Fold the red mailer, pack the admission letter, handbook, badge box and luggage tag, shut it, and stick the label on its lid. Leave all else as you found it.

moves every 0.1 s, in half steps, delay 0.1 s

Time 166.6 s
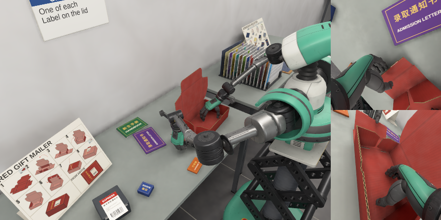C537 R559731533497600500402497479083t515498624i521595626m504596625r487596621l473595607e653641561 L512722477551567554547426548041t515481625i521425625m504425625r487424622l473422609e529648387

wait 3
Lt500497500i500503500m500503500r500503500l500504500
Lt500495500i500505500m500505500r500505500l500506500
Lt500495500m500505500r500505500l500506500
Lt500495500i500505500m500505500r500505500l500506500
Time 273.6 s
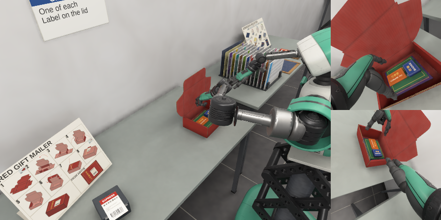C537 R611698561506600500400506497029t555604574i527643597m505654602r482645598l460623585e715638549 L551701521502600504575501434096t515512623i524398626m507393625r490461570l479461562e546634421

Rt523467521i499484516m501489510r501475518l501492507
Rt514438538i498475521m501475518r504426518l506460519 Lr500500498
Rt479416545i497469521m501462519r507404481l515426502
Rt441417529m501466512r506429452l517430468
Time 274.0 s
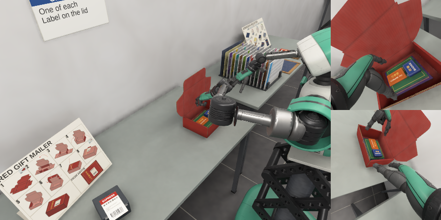C537 R611698561506600500400506497055t576558604i525623616m505634617r485588620l466595602e715638549 L551701521502600504575501434096t515512623i524399626m507393625r490460566l479461560e546634421

Rt451448511r503473454l505461459
Rt468473498l506491475
Rt488490497r500500493l503501492
R496496498500502500500t494499500i500498501m500497500l502501496 L499498494
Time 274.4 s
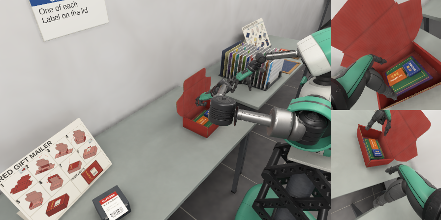C537 R611698561506600500400506497096t519491624i523605625m506607625r490540568l477538563e715638549 L551701521502600504575501434096t515512623i524399626m507393625r490460566l479461559e546634421

R473476489502508502500m500496500 L486498460498508500500
R448454481502516504500t499506501i500497501m500498500 L473496425496516500500
R432440473502520504500i500496500m500495500 L463496404496520500500
R432440473502522504500t500505500 L461496400498520498500e485490390
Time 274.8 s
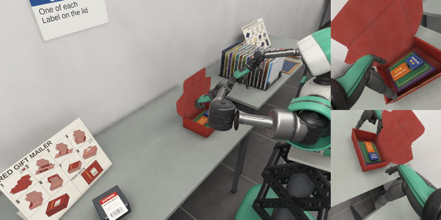C537 R604692558504600500400504505095t515492624i523602626m506603625r490540566l479539560e712637551 L547701511502600503570500429096t515512623i524399626m507393625r490460566l479461559e544634413

R432440475503522506500t500503500i500497499m500495500 L463496402498520498500e493488389
R434440478503522506500t500505500i500496500m500495500 L465494404496520500500
R434440476503522506500t500507500i500495500m500495500 L465496404496520500500
R434440476501522506500t500506499i500495500m500493500 L463496404496522500500
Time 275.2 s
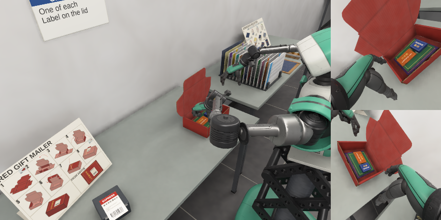C537 R590680553500600502402500520081t515500626i523596625m506596625r490540566l479539560e700633555 L540700491502600501559499420096t515512623i524399626m507393625r490460566l479461559e542632391

R434440476501522506500t500505499i500495500e433466510 L463496402496522500500
R434440476503522506500i500495500m500493500e430464501 L463496402496520500500
R434440476504522504500t500504500i500495500e424464499 L465496404496520500500
R432442475504522504500t500506500i501493500m500493500e422464494 L465496404496520498500
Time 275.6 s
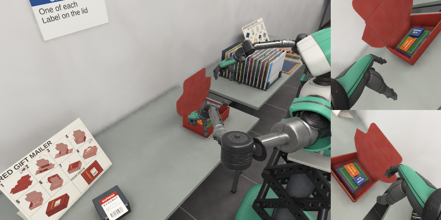C537 R576667548496600503407495535068t515506625i523589625m506588625r490540566l479539560e687627557 L532699471502600499547498412096t515512623i524399626m507393625r490460566l479461559e546633369

R432442475503522506500t500504500e425460489 L465496404496520498500
R434440476503520506500t500505500i500494500m500493500 L463496404496522500500
R432440475501520506500i500495500 L463496404496522500500
R428442477501522506500t500506500i500495500m500495500 L466496410496520500500
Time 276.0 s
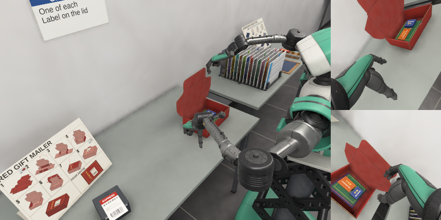C537 R562655543493600505413491549055t515511625i524581625m506581625r490540566l479539560e671619555 L525698451501600496533496406096t515512623i524399626m507393625r490460566l479461559e556636352

R417454488503522506500t500503500i500495500m500495500 L480498442498512500500
R405466503503520506500t500504500i500495500m500495500 L492500477
R398482516502516504500t500504500 L498500498498502500500
R403490523502514504500t499500500i500499500m500499500e416496452
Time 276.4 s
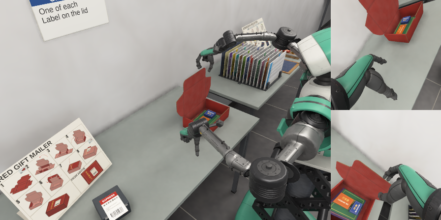C537 R544646541491599508422488561044t515516625i524575625m506575625r490540566l479539560e653614548 L521698441501600496527495404096t515512623i524399626m507393625r490460566l479461559e562638345

R438496516t500505499i500497499m500497499r500500499l500500499e447498467
Rt500502500i500499500m501500500r500501500l501500500e483494486
Rt500504500i500498500m500498500l500500499
R504500502t499500500i500501500m500501500r500500501l500500501
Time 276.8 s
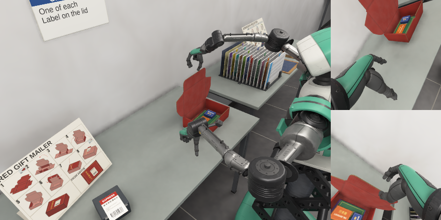C537 R533646544490599509425487565038t515520624i524573625m506573625r490540566l479539559e641613541 L521698441501600495526495404096t515512623i524399626m507393625r490460566l479461559e561638345

Rt500499500i500501500m500501500
R500502502500502500500t500499500
R500500500l501500500
L500500500
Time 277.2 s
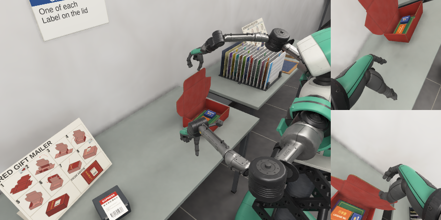C537 R533646544490599509425486565039t515520624i524574625m506574625r490540566l478539560e641613541 L521698441501600495526495404096t515512623i524399626m507393625r490460566l479461559e561638345

hold
L500500500
hold
hold
R500518500
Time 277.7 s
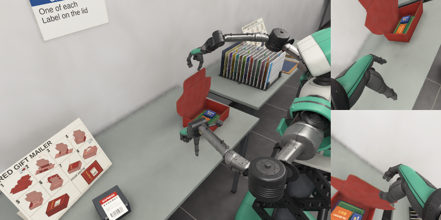C537 R533646544490599509425486565039t515520624i524574625m506574625r490540566l479539560e641613541 L521698441501600495526495404096t515512623i524399626m507393625r490460566l479461559e561638345

R500536500
R502546500
R502546500
R502546500
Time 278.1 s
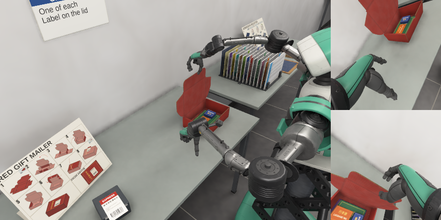C537 R533653544490599509425486565039t515520624i524574625m506574625r490540566l479539560e641615542 L521698441501600495526495404096t515512623i524399626m507393625r490460566l479461559e561638345

R500542498
R500526498
hold
R502500500
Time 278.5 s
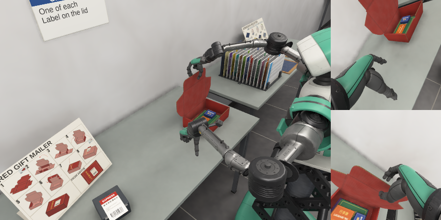C537 R533660544490599509425486565039t515520624i524574625m506574625r490540566l479539560e641619543 L521698441501600495526495404096t515512623i524399626m507393625r490460566l479461559e561638345

Rt500503500i500498500m500497500
Rt500505500i500496500m500495500
R500500500t500505500i500496500m500495500
Rt500504500i500496500m500495500
Rt500504500i500496500m500495500
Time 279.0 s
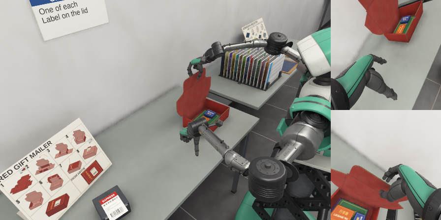C537 R534660544490599509425486565031t515524624i524570625m506569625r490540566l479539560e641619544 L521698441501600495526495404096t515512623i524399626m507393625r490460566l479461559e561638345

Rt500504500i500496500m500495500
Rt500504500i500496500m500495500
Rt500504500i500496500m500495500
Rt500504500i500495500m500495500
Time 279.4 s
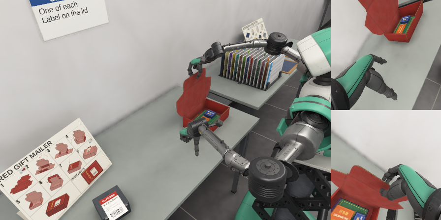C537 R534660544490599509425486565021t515529624i524565625m506563625r490540566l479539560e641619543 L521698441501600495526495404096t515512623i524399626m507393625r490460566l479461559e561638345

Rt500504500i500495500m500495500
Rt500505500i500495500m500495500
Rt500505500i500495500m500495500
Rt500505500i500495500m500495500
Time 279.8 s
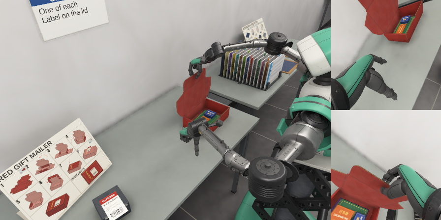C537 R534660544490599509425486565009t515534624i524559625m506557625r490540566l479539560e641619543 L521698441501600495526495404096t515512623i524399626m507393625r490460566l479461559e561638345

Rt500505500i500495500m500495500
Ri500495500
Rt500506498i499498499m500497498r500500499l500500499
Rt501518493i498494497m499492495r500500497l500500498
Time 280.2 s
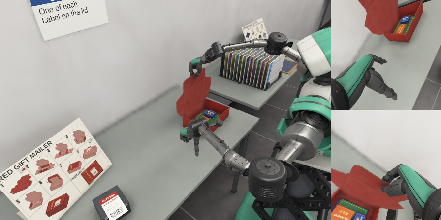C537 R534660544490599509425486565000t515537625i524553626m507553626r490540566l479539560e641619543 L521698441501600495526495404096t515512623i524399626m507393625r490460566l479461559e561638345

Rt503528487i497489494m498487492l500500497
Rt504529485i497487494m498485491r500500497
Ri497487494m500484491r500500497l501501497
R502498500502500502500r500500497
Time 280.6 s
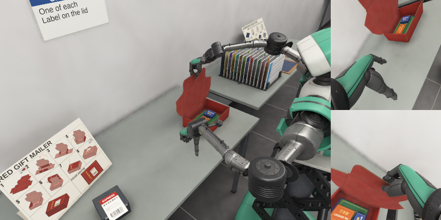C537 R533660544490599509425486565000t514540624i523552625m503552625r490540563l479539557e641619544 L521698441501600495526495404096t515512623i524399626m507393625r490460566l479461559e561638345

R504500496511500513500t504528487r500500497l501501498
R509500493520500522500r500501497l500500498
R511502491525500529500e529498517
R511506491527500529500r500501497l500500498e521498512
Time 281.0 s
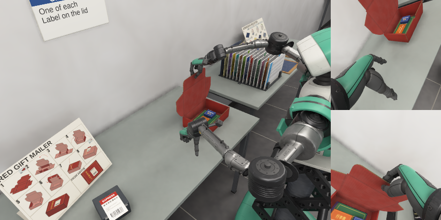C537 R534660544482597516427476564000t516540624i524552625m507552625r490540560l479540554e644619545 L521698441501600495526495404096t515512623i524399626m507393625r490460566l479461559e561638345

R511506489525500529500
R513508489524500526500
R513510489522500526500t503527487m498483490r500501499l500501499
R513510489522500526500
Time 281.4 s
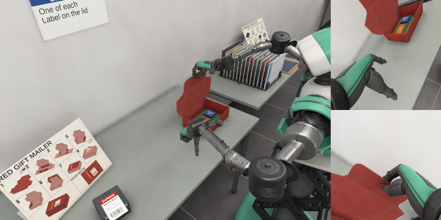C537 R536660542463587532434451557000t516541624i524553625m507553626r490541557l479540552e648620548 L521698441501600495526495404096t515512623i524399626m507393625r490460566l479461559e561638345

R513514487522502524500
R515516487520502522500i496485493r499501499l500501499e496516502
R515520487520500522500e496516502
R515522489520500522500e494520501
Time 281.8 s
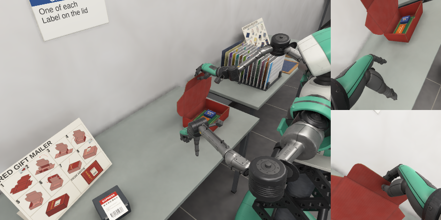C537 R538661539449574544444433549000t515541623i524554625m506553626r490542556l478541551e649623549 L521698441501600495526495404096t515512623i524399626m507393625r490460566l479461559e561638345

R513526491520500520500e488524499
R511530493518502520500t503525488m499482489r500501500
R511534493518502520500
R511536493518500518500
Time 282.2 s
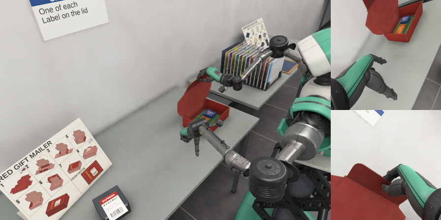C537 R541662537438558553456419538000t515542623i524554625m506554626r490543556l478542551e648626549 L521698441501600495526495404096t515512623i524399626m507393625r490460566l479461559e561638345

R507538495517500516500i496484493m498480488
R504538498515500515500
R504538498515502513500e477526490
R502536500515502513500
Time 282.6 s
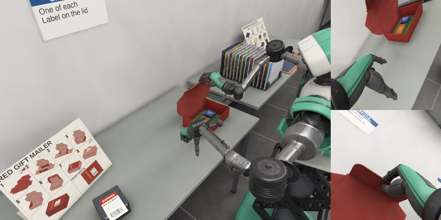C537 R543666535431542559468409528000t515542623i523554625m507554626r490543556l478542551e645632548 L521698441501600495526495404096t515512623i524399626m507393625r490460566l479461559e561638345

R502540500518502520500e477546488
R502546500522500524500e479568486
R502550502524502524500e483578484
R500550504524502524500e486578481
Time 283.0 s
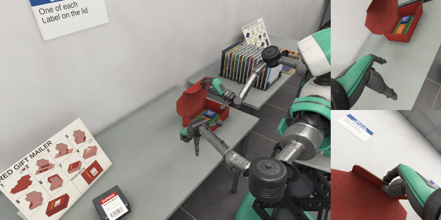C537 R544671534426523563482403516000t515541624i522553625m507553625r490543556l478542551e641640546 L521698441501600495526495404096t515512623i524399626m507393625r490460566l479461559e561638345

R497546506522502522500i498487494m497482489e488574479
R495540508518500520500e492564479
R495530508509500511500e495542485
R497518506t502521491i498491496m498485492e502518496
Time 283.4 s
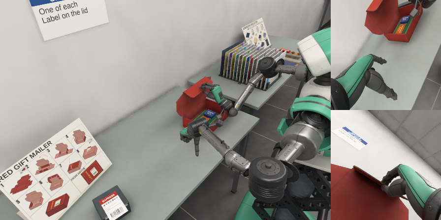C537 R544677535424499565501400500000t515540624i524553625m507554625r490543556l478542551e638654542 L521698441501600495526495404096t515512623i524399626m507393625r490460566l479461559e561638345

R500496504493502489500t501507498i499497499m499494498e517498514
R500478504486502481500t500499500i499500500m501500500e532488525
R500466504480502476500t500499500i500501500m502501500
R502464504478502476500t500501500i500500499
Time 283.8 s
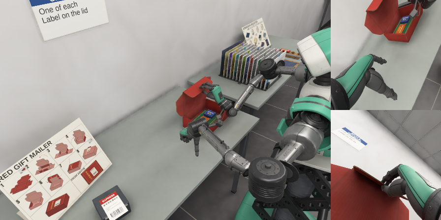C537 R544676535424503565497400502000t515538624i523553625m506554625r490543556l478542551e641655544 L521698441501600495526495404096t515512623i524399626m507393625r490460566l479461559e561638345

R500468504478500476500t500500499i500500499
R495468506478500474500t500498500i500502500m501502500
R493470507478500474500t500492500i500509500m500510499r500499502l500499501
R496472504478500474500t500486500i500514500m500515499r500498506l501498505
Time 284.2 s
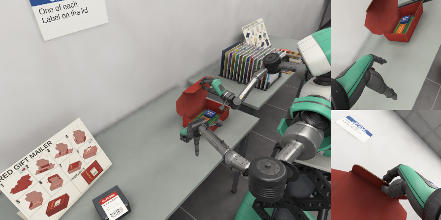C537 R543670535427526563480403517003t515538624i524556625m507556626r490543556l478542551e647649549 L521698441501600495526495404096t515512623i524399626m507393625r490460566l479461559e561638345

R511466491478500476500t500483500i500518500m499517499r500499504l501499504e519464514
R526456476478500478500t500498500i500501500m499500500r501497504l501499505e519460512
R538450465476500476500t500498500i500500501m500500501r500498504l500499504e523460512
R542452464476500474500t500495500i500504500m500504500l501498503e523464510
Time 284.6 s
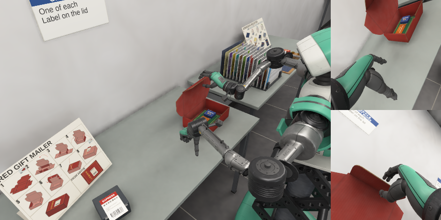C537 R545664534434548558464412531033t515523624i524571625m506571625r490541561l478540556e651642552 L521698441501600495526495404096t515512623i524399626m507393625r490460566l479461559e561638345

R529470475486500483500t500491500i500509500m500509500r500500502l500500502
R511488489495500491500t500493500i500507500r500501502l500500501
Rl500500501
R498500502500500500500m500501500
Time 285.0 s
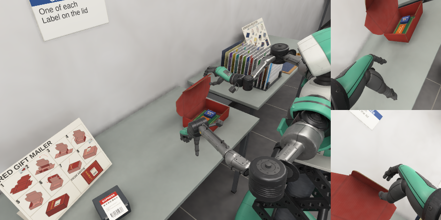C537 R552658528440562552454421540044t515518624i524576625m506577625r490540565l478539559e654637553 L521698441501600495526495404096t515512623i524399626m507393625r490460566l479461559e561638345

R498500504498500500500t500499500i500501500m500501500
R491494511491500489500
R482488518480500478500t500499500
R478484522475500471500
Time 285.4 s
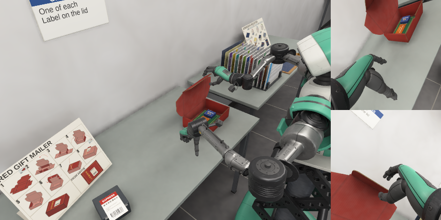C537 R551658529442565550451424542047t515516624i524578625m506578625r490540566l478539560e654637553 L521698441501600495526495404096t515512623i524399626m507393625r490460566l479461559e561638345

R476484524475500471500t500499500m500501500
R476482524475500471500e492470495
R476484524473500471500t500499500i500501500
R476484524473500471500
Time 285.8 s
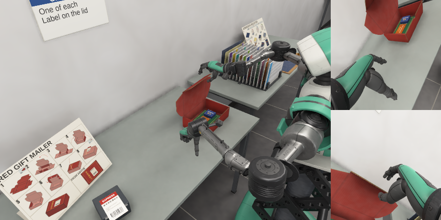C537 R546656534458583537438444554048t515515624i524578625m506579625r490540566l478539560e653632552 L521698441501600495526495404096t515512623i524399626m507393625r490460566l479461559e561638345

R476486524475500471500
R474486524475498471500
R473490526475498471500t500499500i500501500m500501500
R469500527476500474500
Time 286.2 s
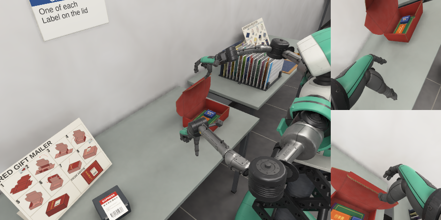C537 R541653539479596518427472563049t515515624i524579625m506579625r490540566l478539560e646628549 L521698441501600495526495404096t515512623i524399626m507393625r490460566l479461559e561638345

R467514529480500478500
R469532527487500487500
R478540524494500495500e481508490
R491536511
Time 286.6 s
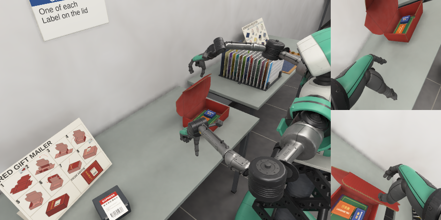C537 R536656543492599506425490565051t515514624i524580625m506580625r490540566l478539560e640628545 L521698441501600495526495404096t515512623i524399626m507393625r490460566l479461559e561638345

R504524496t500499500i500501500m500501500
R513524489
R515524487t500497500i500502500m500502500
R515528489i500502500m500502500
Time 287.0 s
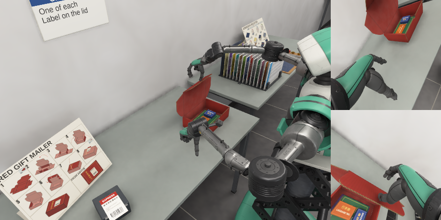C537 R535662543492600506425490565052t515514624i524580625m507580625r490540566l478539560e641630546 L521698441501600495526495404096t515512623i524399626m507393625r490460566l479461559e561637345

R513530489i500501500m500501500
R509530493
R504526496t500501500
R502524498i500499500m500499500
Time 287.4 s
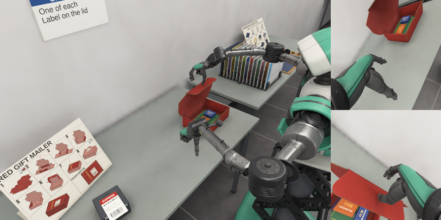C537 R538668541492600506425490565056t515511624i524582625m507582625r490540566l478539560e643633547 L521698441501600495526495404096t515512623i524399626m507393625r490460566l479461559e561637345

R500524500t500503500i500497500m500497500
R500524502t501505500i500498500m500498500
R500524502t501512499i499495499m500495499r500500498l501501498
R498524502t502522497i499491499m500491498r500500497l501500497
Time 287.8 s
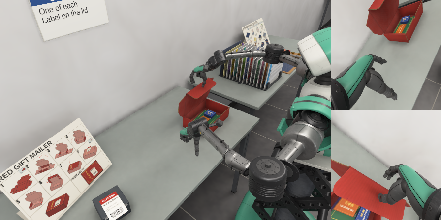C537 R538672541492600506425490565052t514512624i524580625m507580625r490540566l478539560e643635547 L521698441501600495526495404096t515512623i524399626m507393625r490460566l479461559e561637345

R498524504t502522496i499489499m499490498r500500497l501500497
R496522504t502520496i499488499m499489498r500500497l501500497
R495520506t501509499i500492499m500493499r500500497
R496520504t501500501i500496500m500497501r500500497l500500498
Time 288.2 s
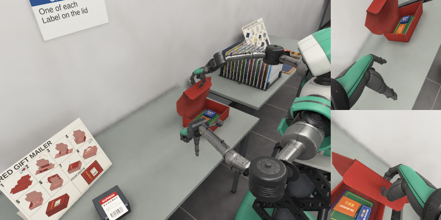C537 R538675541492600506425490565021t515534621i523569624m506570623r490540562l479539556e643636547 L521698441501600495526495404096t515512623i524399626m507393625r490460566l479461559e561637345

R496522504t500495502i501501501m500501502r500500497l500500498
R496522504r500501498l500501498
R495520506i500501500m500501500l500501499
R495518506t501499500r500502500l500501500
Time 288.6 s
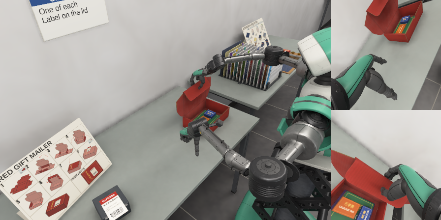C537 R537678542492600506425490565022t515531623i524568625m506569625r490540559l479540553e643637547 L521698441501600495526495404096t515512623i524399626m507393625r490460566l479461559e561637345

R498516504r500501501l500500501
R498514504t501499500r500500502l500500502
R498512504r500499503l500499502
R495514506
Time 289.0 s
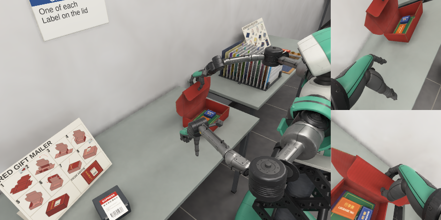C537 R537680542492600506425490565023t515531622i523569625m506569624r490541560l478540554e642638547 L521698441501600495526495404096t515512623i524399626m507393625r490460566l479461559e561637345

R495514506l501500501
hold
hold
Rl500500501
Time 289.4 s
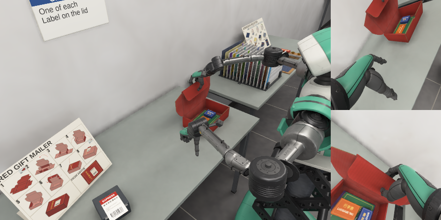C537 R536680543492599506425490565024t515530622i523569625m506569624r490541562l479540556e642639547 L521698441501600495526495404096t515512623i524399626m507393625r490460566l479461559e561637345

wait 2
Rt500499501
Rt500497501i500501500m500501500r500500501
Rt500493502i500503501m500503501r500500502l500500502
Rt500492501i500504500m500504501r500500504
Rt500493501r500500502
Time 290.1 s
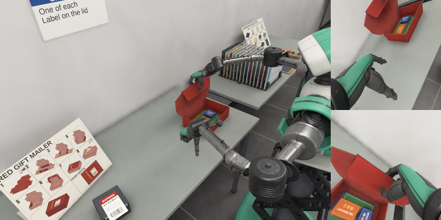C537 R536680543492599506425490565028t515527623i523570625m506570625r490541563l479540557e642639547 L521698441501600495526495404096t515512623i524399626m507393625r490460566l479461559e561637345

Rt500495500r499500503l500499501
R502508502
R504494498e502488502
R506478497t500496501i500503501m500503500r500500501
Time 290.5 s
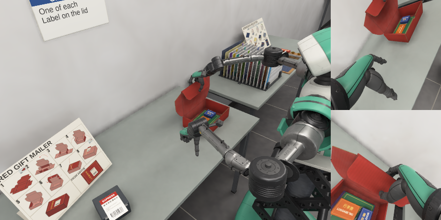C537 R536680543492599507425489565038t515520624i523573625m506573625r490540566l478539559e642639547 L521698441501600495526495404096t515512623i524399626m507393625r490460566l479461559e561637345

R506466497t500496501
R504464496t500496500i500503500m500503500r500500499
R502466498
R500462500i500502500m500502500
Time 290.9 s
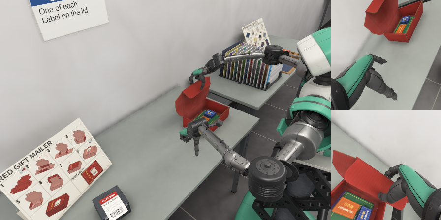C537 R537674542492600506425490565049t515513625i523577626m506577625r490540566l478539559e643635547 L521698441501600495526495404096t515512623i524399626m507393625r490460566l479461559e561638345

R498448502
R498436502t500502500
R498452502
Rt500502500
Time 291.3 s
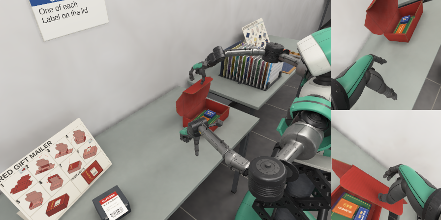C537 R537663542492599506425490565049t515514624i523578626m506578625r490540566l478539559e642631546 L521698441501600495526495404096t515512623i524399626m507393625r490460566l479461559e561638345

hold
R500500500
hold
R506498505t500501500i500499500m500499500 L498498504502498498500t500498501i500499500m500503500
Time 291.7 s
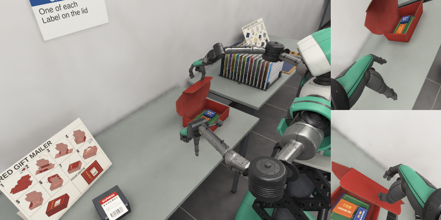C537 R537663542492600506425490565048t515515624i523578626m506578625r490540566l478539559e642631546 L521698441501600495526495404096t515512623i524399626m507393625r490460566l479461559e561638345

R523494532489504509500 L487492527507488493500t500497501m500502500
R544490567478506518500e571512539 L476486556513478485500t500492502i500502500m500504500r500499498l500499498
R556488588474508522500e590516543 L473482574518474480500t500496501m500504500r500499500l500499500
R560488590474506524500i500499500e593518537 L473482576520474480500t500495500i500503500m500505500r500500501
